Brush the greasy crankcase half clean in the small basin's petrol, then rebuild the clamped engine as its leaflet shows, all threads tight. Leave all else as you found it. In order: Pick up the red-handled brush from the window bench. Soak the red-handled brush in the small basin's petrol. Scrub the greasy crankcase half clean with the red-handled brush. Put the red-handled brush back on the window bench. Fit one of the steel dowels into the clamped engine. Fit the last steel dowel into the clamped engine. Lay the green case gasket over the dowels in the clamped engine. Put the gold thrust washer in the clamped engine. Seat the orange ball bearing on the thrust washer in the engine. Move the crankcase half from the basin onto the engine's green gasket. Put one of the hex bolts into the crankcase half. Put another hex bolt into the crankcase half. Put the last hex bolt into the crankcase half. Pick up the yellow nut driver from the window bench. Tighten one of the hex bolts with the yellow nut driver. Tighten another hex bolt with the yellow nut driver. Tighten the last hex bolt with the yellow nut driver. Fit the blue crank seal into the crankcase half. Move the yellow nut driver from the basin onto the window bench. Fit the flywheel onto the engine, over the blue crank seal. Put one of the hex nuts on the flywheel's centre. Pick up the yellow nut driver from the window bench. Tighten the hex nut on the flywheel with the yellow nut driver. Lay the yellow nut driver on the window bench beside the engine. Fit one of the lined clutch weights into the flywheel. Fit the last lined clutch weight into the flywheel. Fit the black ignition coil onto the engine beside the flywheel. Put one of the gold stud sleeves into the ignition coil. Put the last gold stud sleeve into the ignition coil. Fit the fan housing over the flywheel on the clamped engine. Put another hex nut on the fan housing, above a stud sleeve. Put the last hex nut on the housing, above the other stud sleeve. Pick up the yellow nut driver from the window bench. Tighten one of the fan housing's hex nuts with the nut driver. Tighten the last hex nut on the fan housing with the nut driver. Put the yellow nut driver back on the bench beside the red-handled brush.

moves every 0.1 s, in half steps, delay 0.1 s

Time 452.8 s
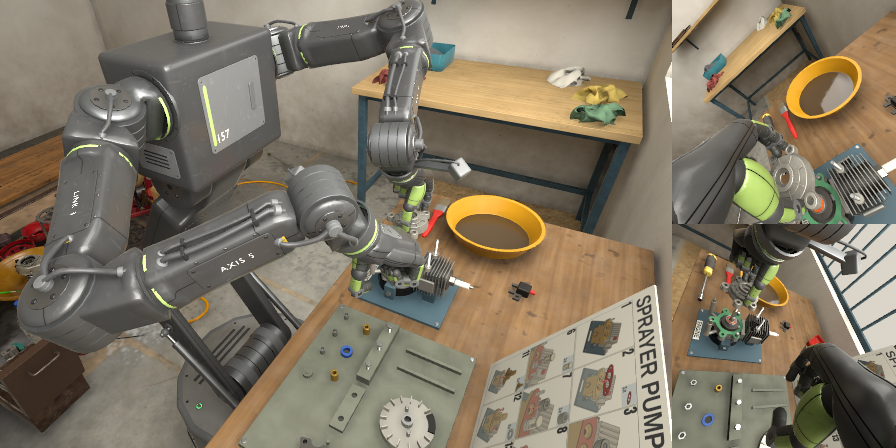C537 R517612365501600502586498551021t516522607i517572608m506544575r490540566l479539559e427587335 L535622418501600500452500413062t514492625i522413625m508417625r490457556l478458551e532549466

L492516499
L498500502
hold
hold
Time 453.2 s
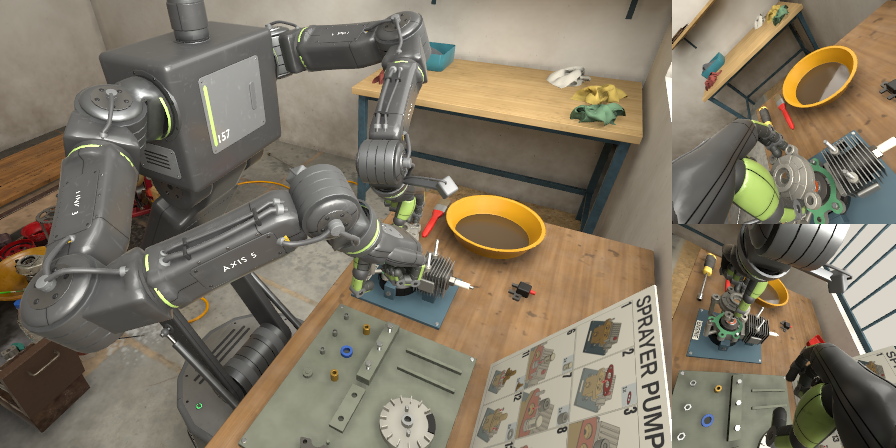C537 R518612366501600502586498551021t516522607i517572608m506544575r490540566l479539559e428587335 L533627416500600500451500413062t514492625i522413625m508417625r490457556l478458551e531552463

hold
hold
R501498506 L502498504
hold
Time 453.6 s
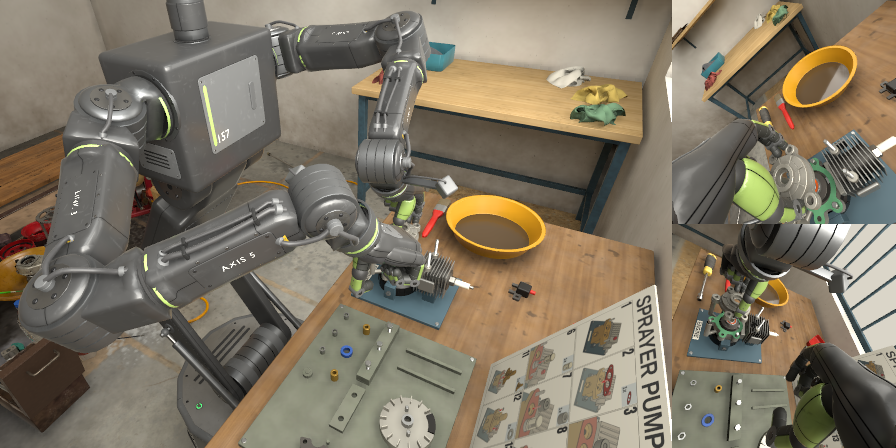C537 R517612365501600502586498551021t516522607i517572608m506544575r490540566l479539559e427587335 L532626416500600500451500413062t514492625i522413625m508417625r490457556l478458551e531552463

L500498504
hold
hold
L500504496500502502500
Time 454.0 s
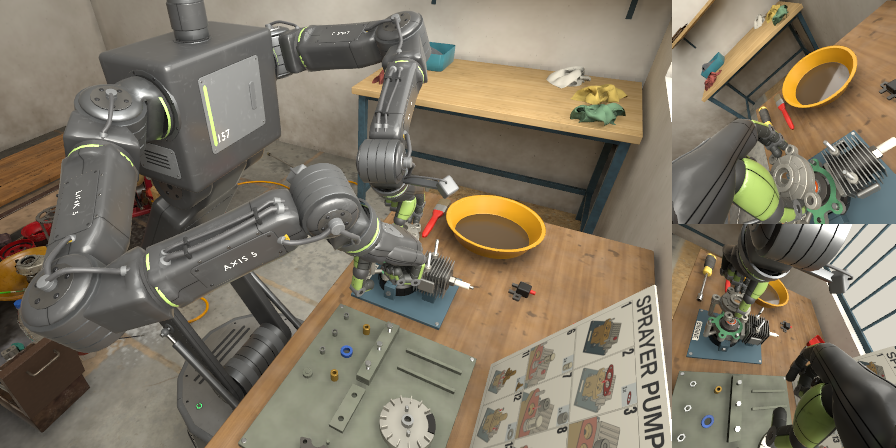C537 R518612366501600502586498551021t516522607i517572608m506544575r490540566l479539559e428587335 L533627416500600500451500413062t514492625i522413625m508417625r490457556l478458551e531552463

L501510490500502504500
L501516494500502504500
L500518500
L500520502
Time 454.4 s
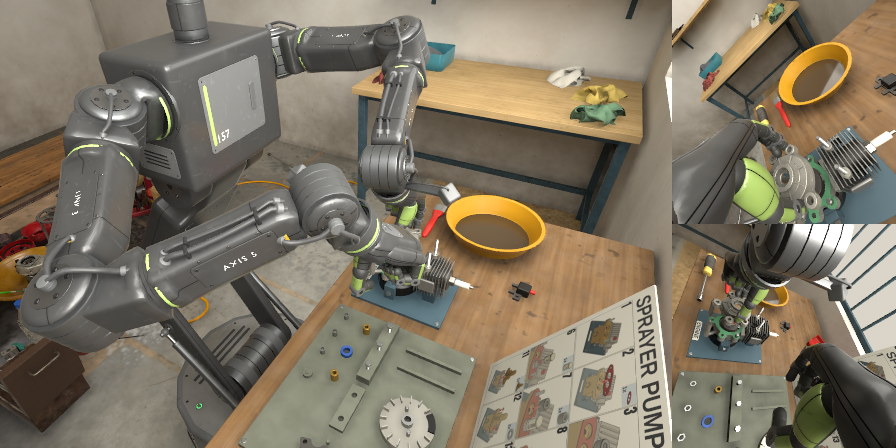C537 R518612366501600502586498551021t516522607i517572608m506544575r490540566l479539559e428587335 L533629414497600500450499414062t514492625i522413625m508417625r490457556l478458551e531554462

L500524504
L500526504
L500526502t501477497
L498516502
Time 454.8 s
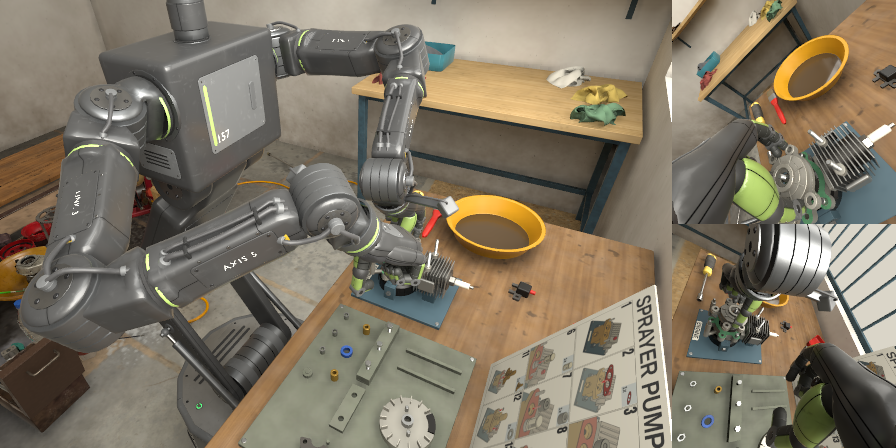C537 R518612366501600502586498551021t516522607i517572608m506544575r490540566l479539559e428587335 L533635414497600500450499414062t514492625i522413625m508417625r490457556l478458551e531558461

hold
hold
hold
hold
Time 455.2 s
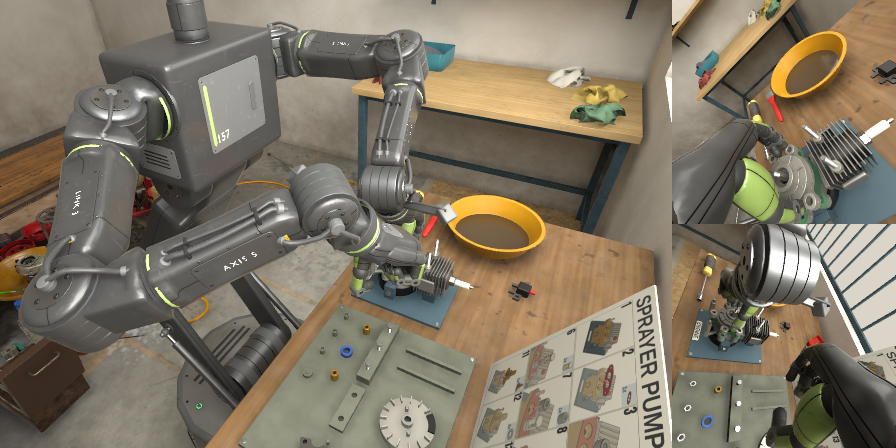C537 R518612366501600502586498551021t516522607i517572608m506544575r490540566l479539559e428587335 L533637414497600500449499414062t513492624i522413625m508417625r490457556l478458551e531560461

L502496504500498500500e502516498
L502498502502496500500e502522500
hold
L500500502
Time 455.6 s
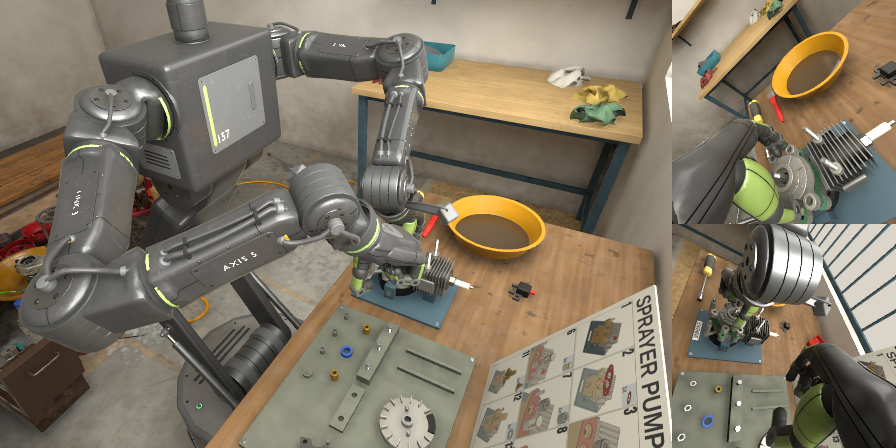C537 R518612366501600502586498551021t516522607i517572608m506544575r490540566l479539559e428587335 L533637414497600501451499413062t513492624i522413625m508417625r490457556l478458551e531562461

L500500504
Lt503477497
L498500504
hold
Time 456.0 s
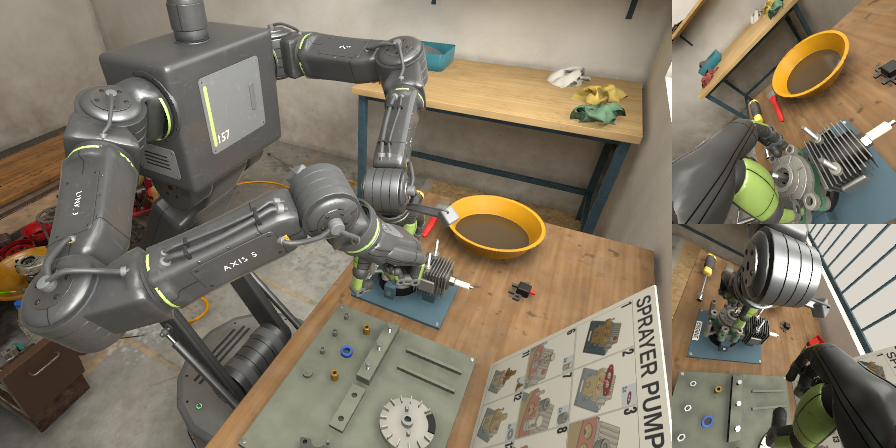C537 R518612366501600502586498551021t516522607i517572608m506544575r490540566l479539559e428587335 L533638414497600501451500413062t513492624i522413625m508417625r490457556l478458551e531563461

hold
L500498502
L500500502
hold
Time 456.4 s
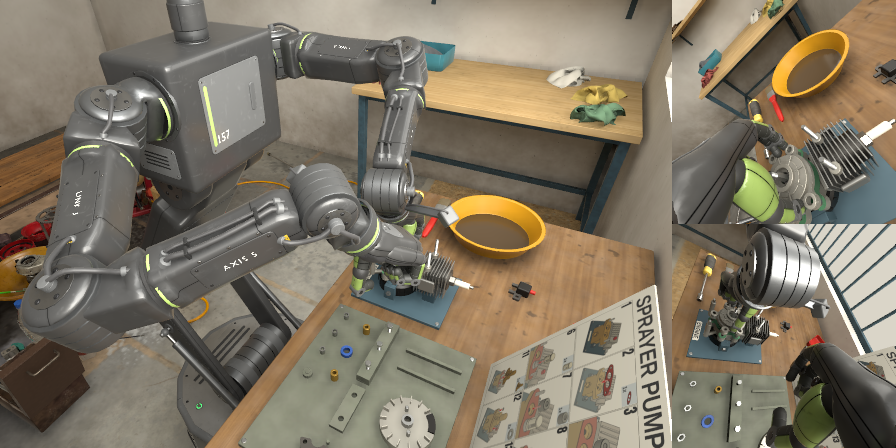C537 R518612366501600502586498551021t516522607i517572608m506544575r490540566l479539559e428587335 L533638414497600501451500413062t514492624i522413625m508417625r490457556l478458551e531563461

hold
hold
hold
hold
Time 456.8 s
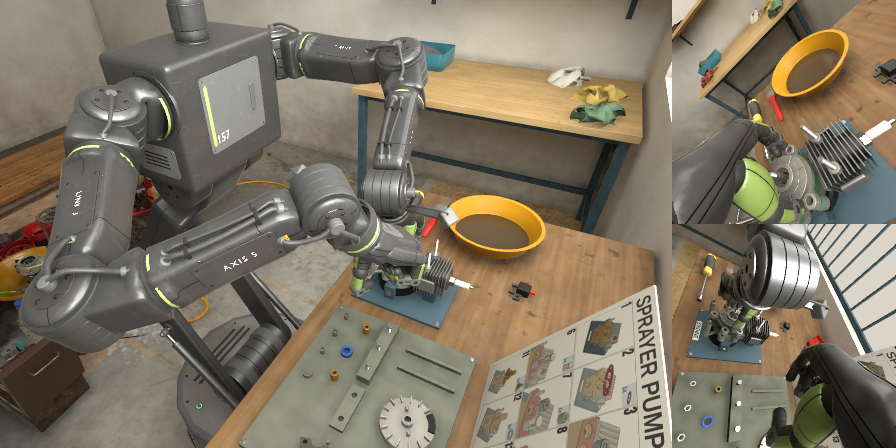C537 R518612366501600502586498551021t516522607i517572608m506544575r490540566l479539559e428587335 L533639414497600501451500413062t514492624i522413625m508417625r490457556l478458551e531563461

hold
L500500502
L500500504t504477497
hold
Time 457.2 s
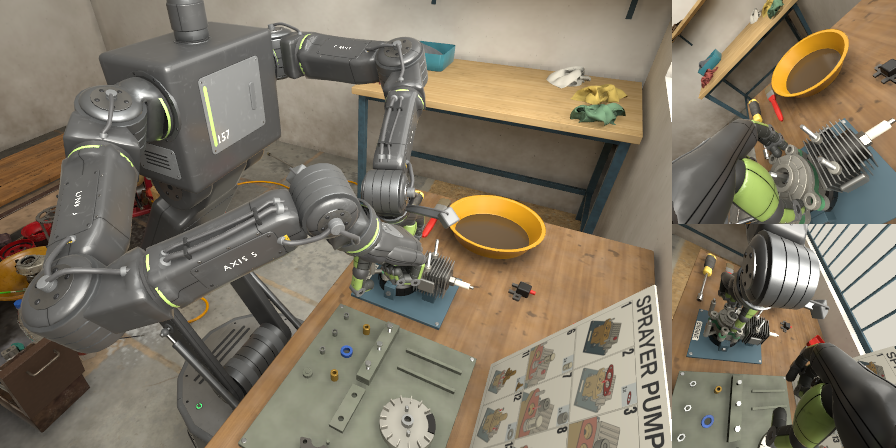C537 R518612366501600502586498551021t516522607i517572608m506544575r490540566l479539559e428587335 L533639414497600501451500413062t514492624i522413625m508417625r490457556l478458551e531563461

L498498504
L498500502
hold
Le502512502
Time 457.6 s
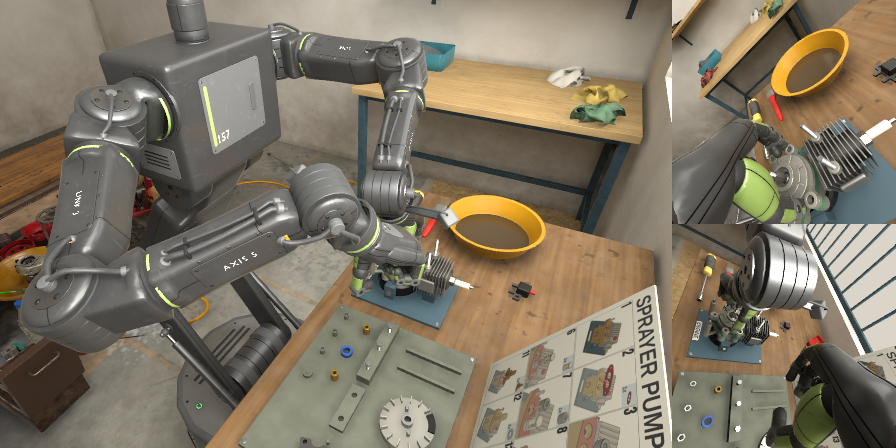C537 R518612366501600502586498551021t516522607i517572608m506544575r490540566l479539559e428587335 L533639414497600501451500413062t515492624i522413625m508417625r490457556l478458551e531563461

L500500502t501477497i501515499
hold
hold
hold
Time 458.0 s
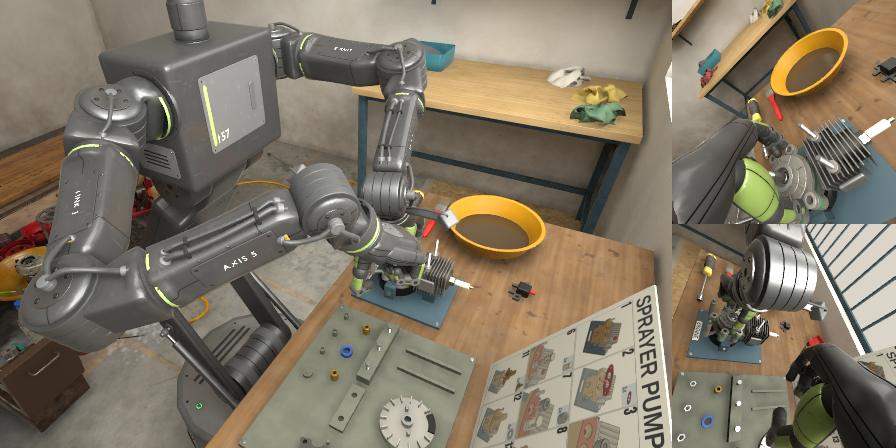C537 R518612366501600502586498551021t516522607i517572608m506544575r490540566l479539559e428587335 L533639414497600501451500413062t514492624i522413625m508417625r490457556l478458551e531565461

hold
L500506504
L500512504
hold
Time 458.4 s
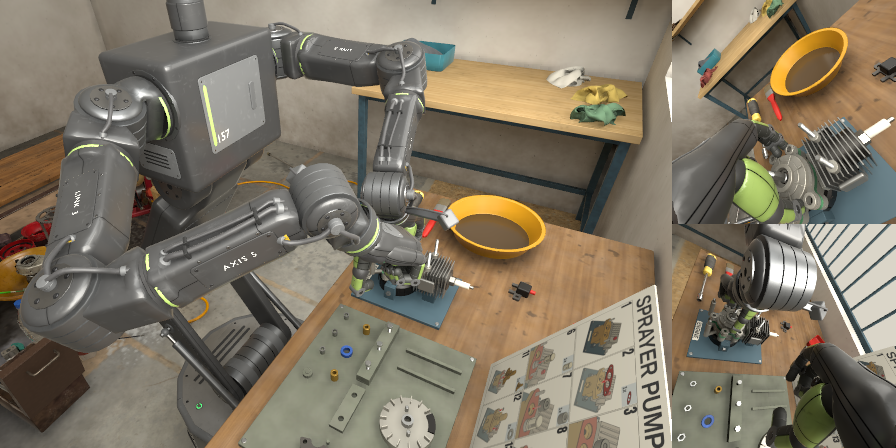C537 R518612366501600502586498551021t516522607i517572608m506544575r490540566l479539559e428587335 L533640414497600501451499413062t513492624i523412625m508417625r490457556l478458551e531565461

hold
Lt505477498m498508498
hold
hold
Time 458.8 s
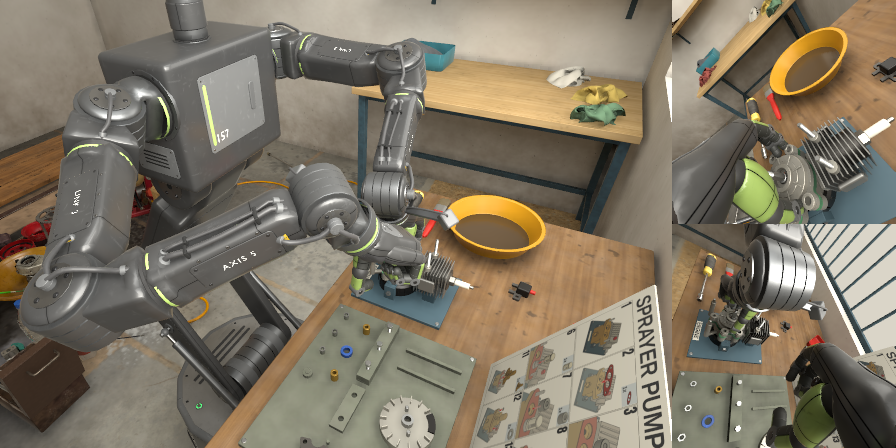C537 R518612366501600502586498551021t516522607i517572608m506544575r490540566l479539559e428587335 L533640414497600500451499413062t513492624i523413625m508417625r490457556l478458551e532565462

hold
L500508502
hold
hold
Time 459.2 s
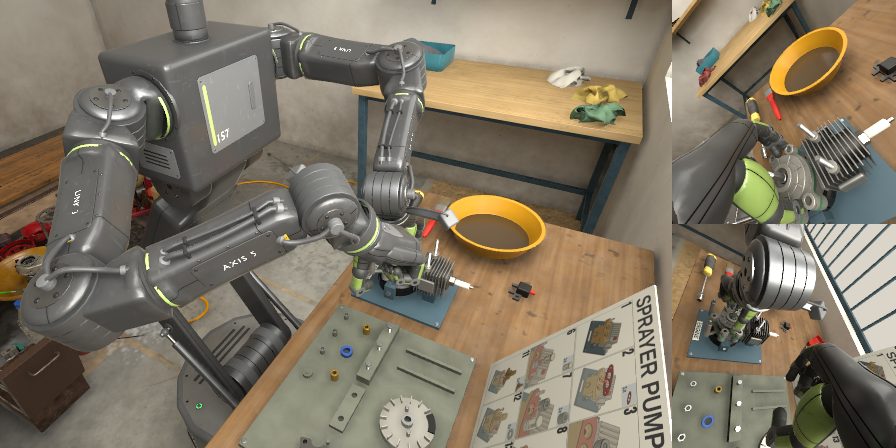C537 R518612366501600502586498551021t516522607i517572608m506544575r490540566l479539559e428587335 L533640414497600500451499413062t513492624i523413625m508417625r490457556l478458551e532565462

L500508504
hold
L499508506
L497508506
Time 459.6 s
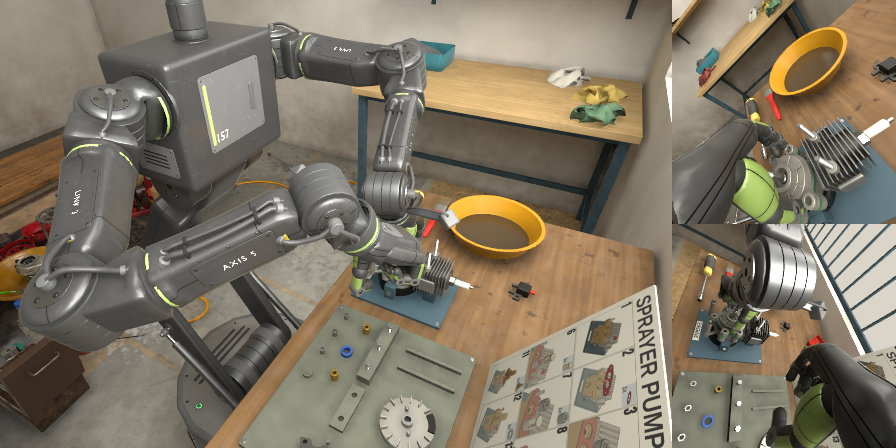C537 R518612366501600502586498551021t516522607i517572608m506544575r490540566l479539559e428587335 L534640414497600500451499413062t513492624i523413625m508417625r490457556l478458551e532565462

hold
L496508504
hold
L496508502
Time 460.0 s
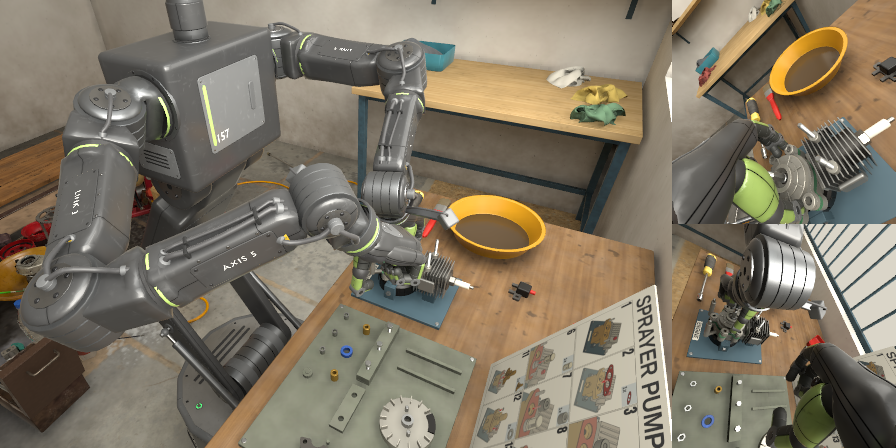C537 R518612366501600502586498551021t516522607i517572608m506544575r490540566l479539559e428587335 L533640414497600500451499413062t514492624i523413625m508417625r490457556l478458551e532565462

L498508502
hold
L500510502t505476498m497507499
hold
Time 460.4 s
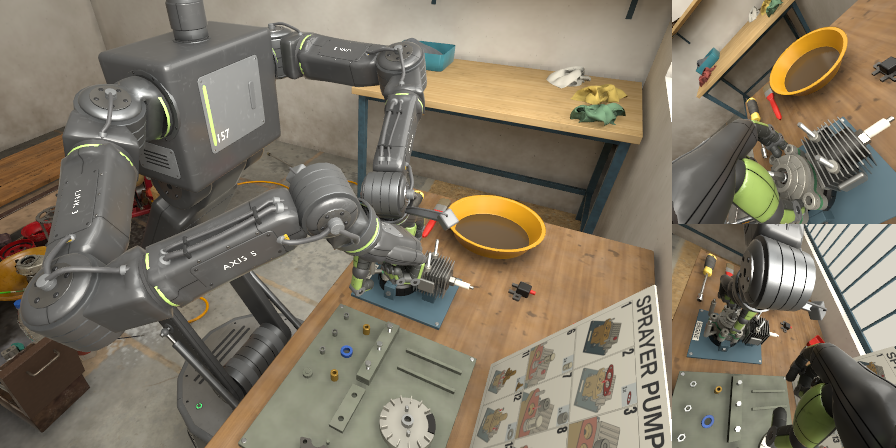C537 R518612366501600502586498551021t516522607i517572608m506544575r490540566l479539559e428587335 L533640414497600500451499413062t514492624i523413625m508417625r490457556l478458551e532565462

hold
L498510504
hold
hold
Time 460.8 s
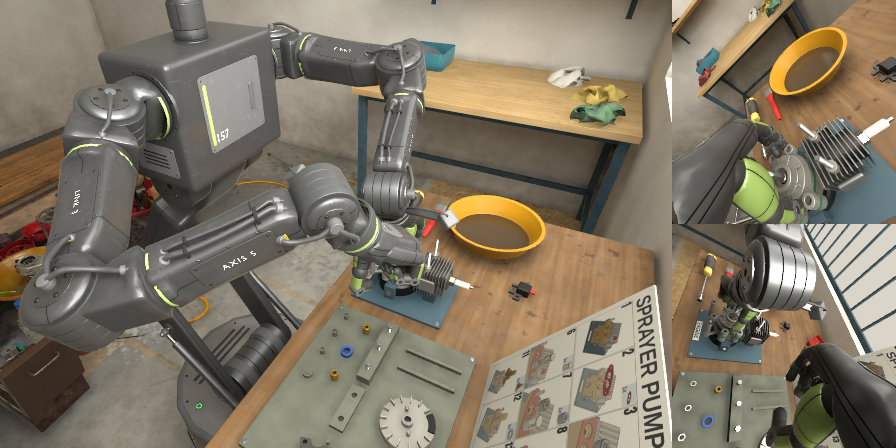C537 R518612366501600502586498551021t516522607i517572608m506544575r490540566l479539559e428587335 L533640414497600500451499413062t513492624i522412625m508417625r490457556l478458551e532565462

L498506504
L498502504
L500498504
L500494504
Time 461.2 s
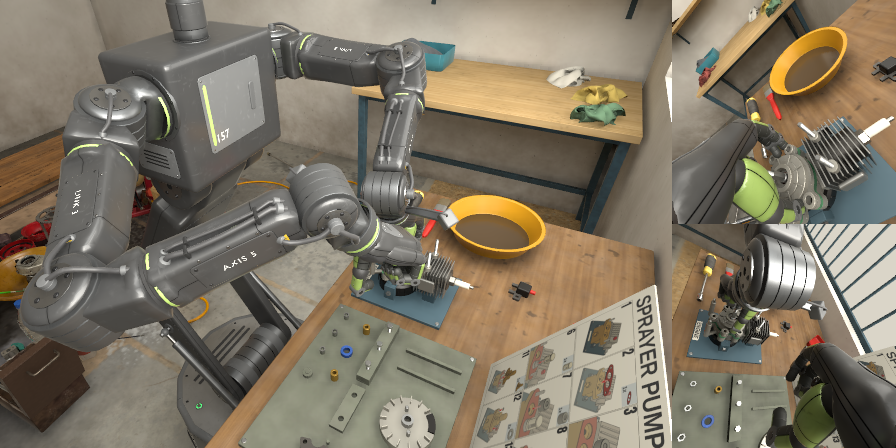C537 R518612366501600502586498551021t516522607i517572608m506544575r490540566l479539559e428587335 L533640414497600500451499413062t514492624i522412625m508417625r490457556l478458551e532565462

hold
hold
L498496504502504500500
L498496504504508502500
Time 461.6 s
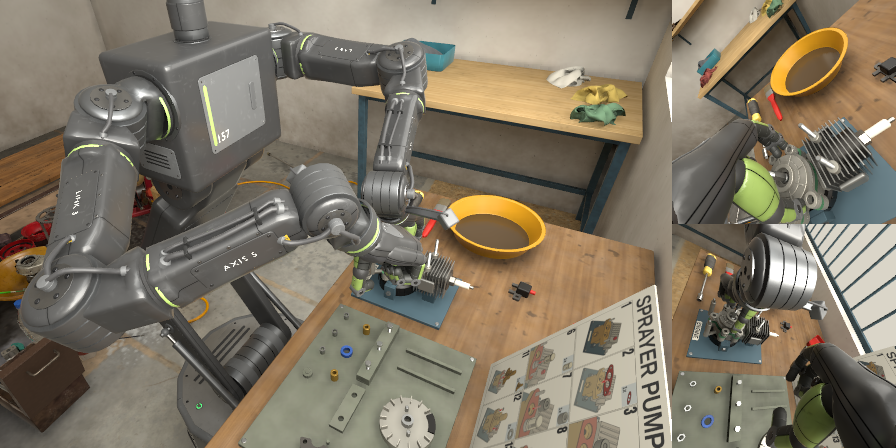C537 R518612366501600502586498551021t516522607i517572608m506544575r490540566l479539559e428587335 L533639414497600501451499413062t515492624i522412625m508417625r490457556l478458551e532565462

hold
L500498502500502500500
hold
Lt501477498
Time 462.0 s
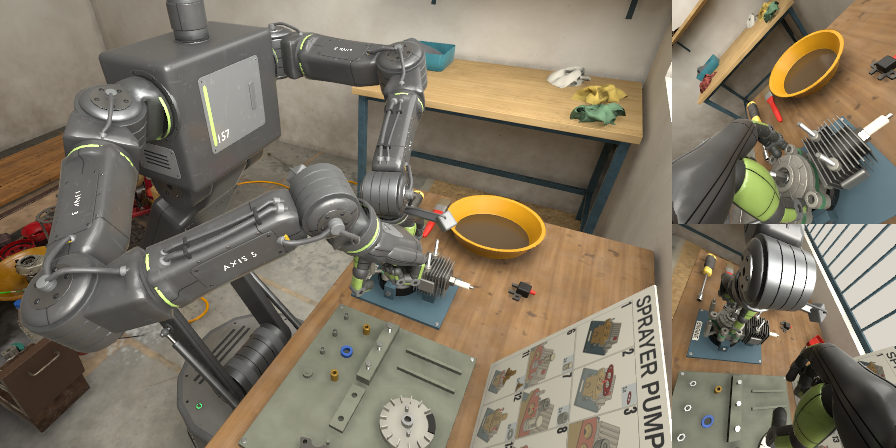C537 R518612366501600502586498551021t516522607i517572608m506544575r490540566l479539559e428587335 L533639414496600503448500415062t516492624i522412625m508418625r490457556l478458551e531565461

hold
L498498504500502500500
L498500504
L498502504498502502500
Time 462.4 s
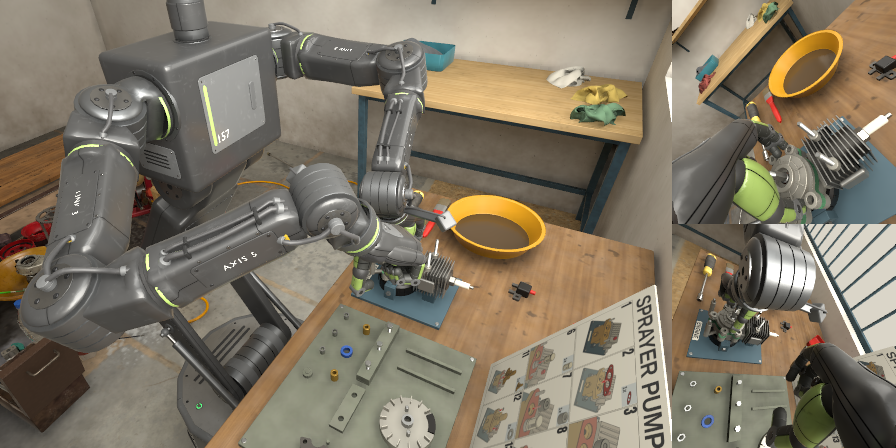C537 R518612366501600502586498551021t516522607i517572608m506544575r490540566l479539559e428587335 L533639414496600503447500415062t515492624i522412625m508417625r490457556l478458551e531565461

L498502504
L500500504500500500500
hold
hold
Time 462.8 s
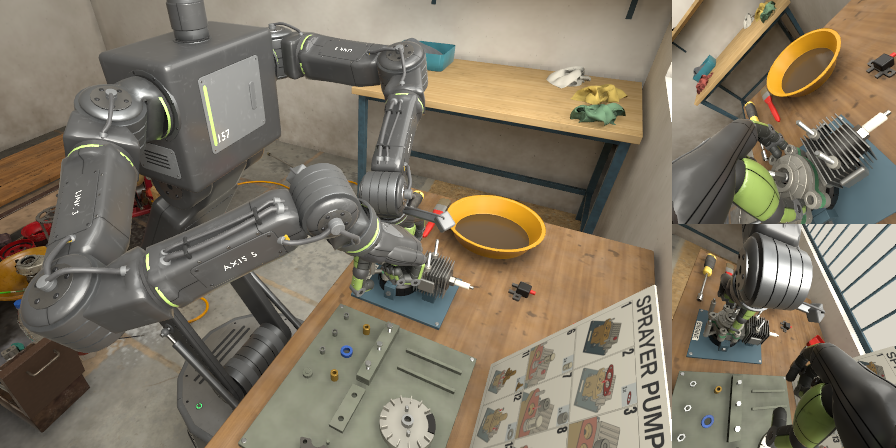C537 R518612366501600502586498551021t516522607i517572608m506544575r490540566l479539559e428587335 L533640415496600502446499416062t515492624i522412625m507418625r490457556l478458551e532565462

L500502502500498502500
L500504502
L500506502
L500510502500500502500
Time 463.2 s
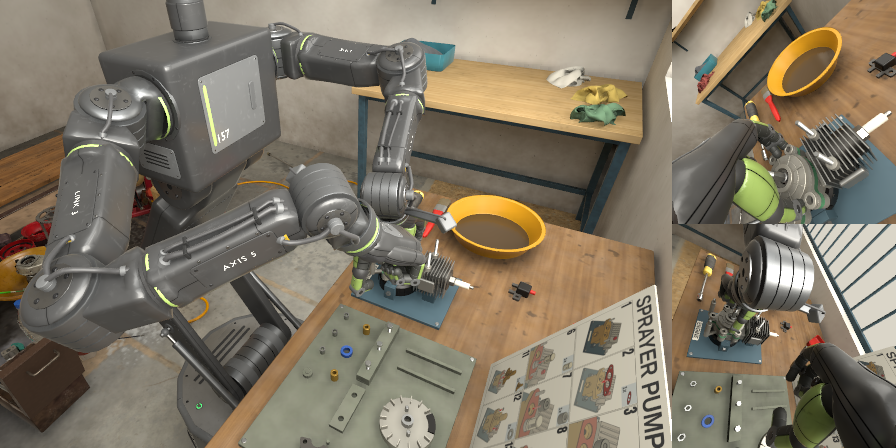C537 R518612366501600502586498551021t516522607i517572608m506544575r490540566l479539559e428587335 L533640414495600502447499415062t514492624i522412625m508417625r490457556l478458551e532566462

hold
hold
L498504504
L498500504
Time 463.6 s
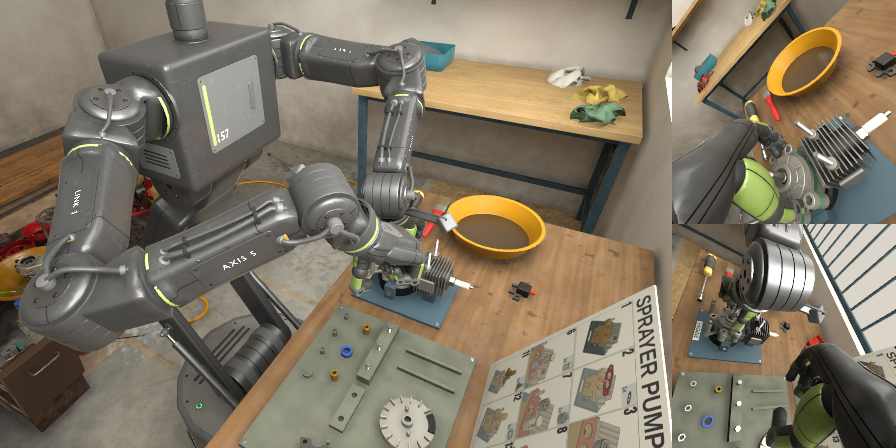C537 R518612366501600502586498551021t516522607i517572608m506544575r490540566l479539559e428587335 L533640414495600502447499415062t514492624i522412625m508417625r490457556l478458551e532566462

L500498502
L500498502
hold
hold
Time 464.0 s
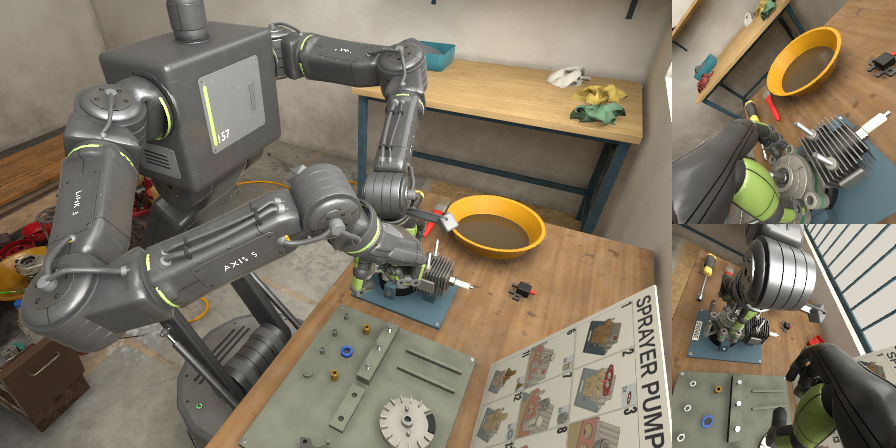C537 R518612366501600502586498551021t516522607i517572608m506544575r490540566l479539559e428587335 L533640414494600502447499415062t514492624i522412625m507417625r490457556l478458551e532566462

Lt501476497
hold
hold
hold
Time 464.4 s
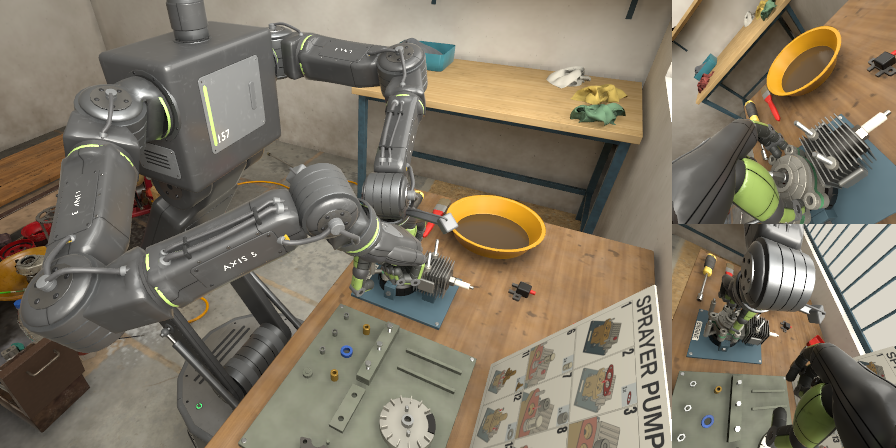C537 R518612366501600502586498551021t516522607i517572608m506544575r490540566l479539559e428587335 L533640414494600502447499415062t514492624i522412625m507417625r490457556l478458551e532566462

hold
hold
L500500502
L500502502
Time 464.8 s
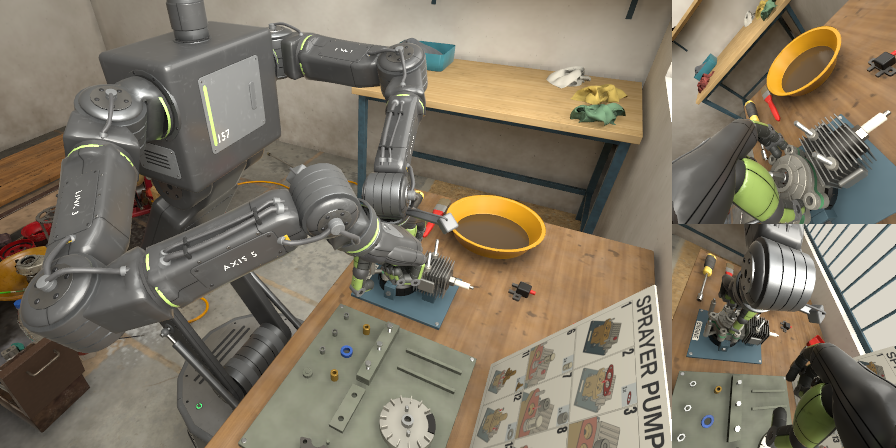C537 R518612366501600502586498551021t516522607i517572608m506544575r490540566l479539559e428587335 L533640414494600502447499415062t514492624i522412625m507417625r490457556l478458551e532566462

L498504504500498500500
L498504504
hold
hold
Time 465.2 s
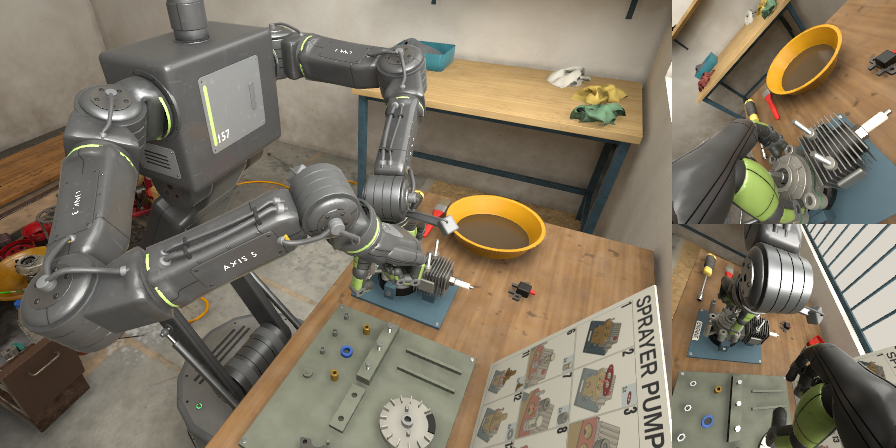C537 R518612366501600502586498551021t516522607i517572608m506544575r490540566l479539559e428587335 L533642414494600502448499414062t513492624i522412625m507417625r490457556l478458551e532567461

hold
hold
L500496502500498500500
hold
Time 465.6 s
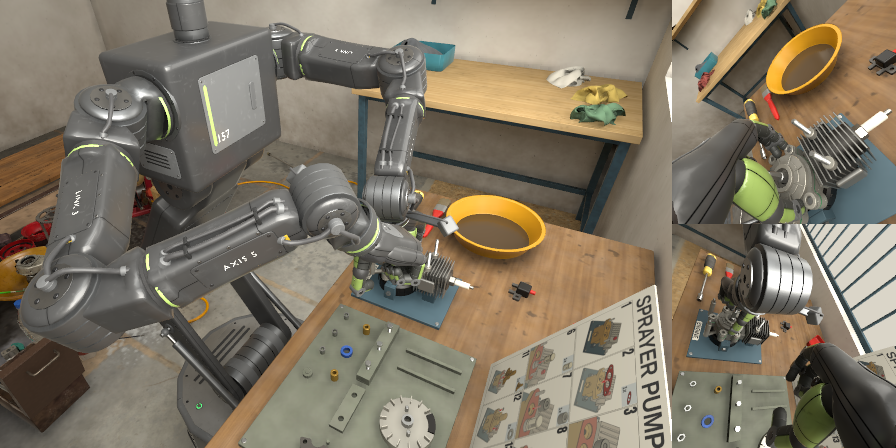C537 R518612366501600502586498551021t516522607i517572608m506544575r490540566l479539559e428587335 L533642414494600502448499414062t514492624i522412625m507417625r490457556l478458551e532567461

hold
hold
L500496504498498498500
L498496504499498494500t503477498m499507499
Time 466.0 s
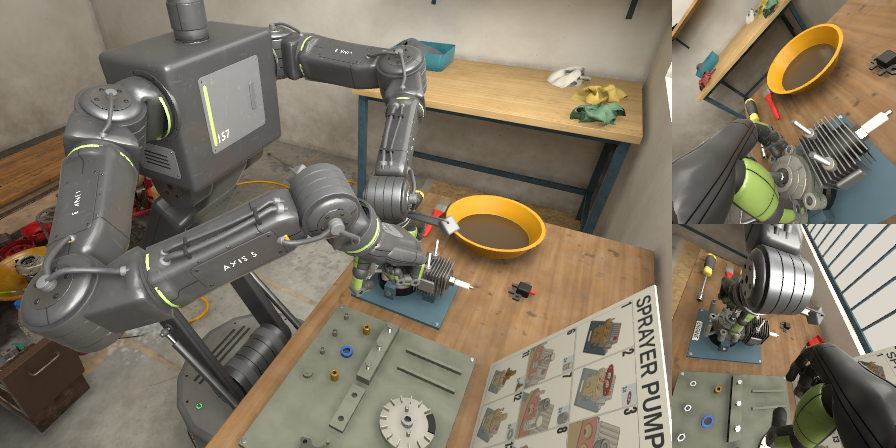C537 R518612366501600502586498551021t516522607i517572608m506544575r490540566l479539559e428587335 L533642414494600502449499414062t513492624i522412625m507417625r490457556l478458551e531567461

L498496502498498496500
L498498502
L500500502
Lt504476496i500515499m499508498
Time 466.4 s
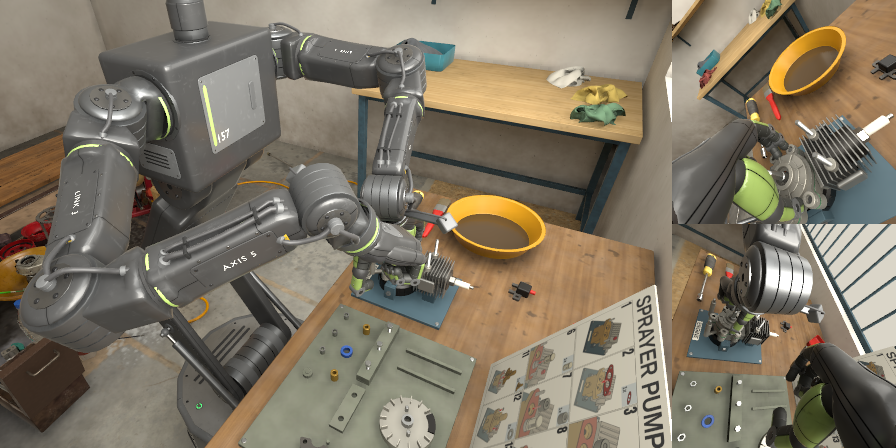C537 R517612366501600502586498551021t516522607i517572608m506544575r490540566l479539559e428587335 L533641414497600501450500413057t513489625i523416625m507420625r490457556l478458551e531566461

hold
hold
hold
L502506504t502482498i500511499m499504499
